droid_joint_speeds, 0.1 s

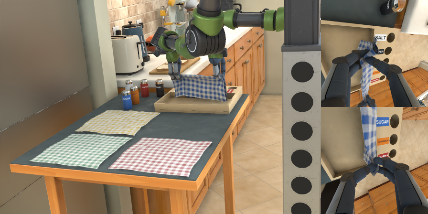R joints 3 -38 131 16 -94 88, 222 -257 120, -1 -41 -91, 0 -91 41, 0, tips 0 -3 141, 12 6 144, -12 8 143. L joints -46 13 78 54 -50 116, 405 -271 126, 1 -40 -92, 0 -92 40, 0, tips 0 -11 138, 12 -20 145, -12 -18 145. Torso joints 807. Base. Camera -188 1393 525, 37 -88 -29, -93 -36 -9

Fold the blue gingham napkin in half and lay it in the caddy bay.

[-0.43, 0.00, -0.14, -0.01, 0.26, 0.37, 1.00, 0.000, 0.000, 0.000, 0.000, 0.000, 0.000, 0.000, 0.000, 0.000, 0.10, -0.11, 0.01, 0.12, -0.02, -0.18, 1.00, 0.000, 0.000, 0.000, 0.000, 0.000, 0.000, 0.000, 0.000, 0.000, 0.000, 0.000, 0.000, 0.00]
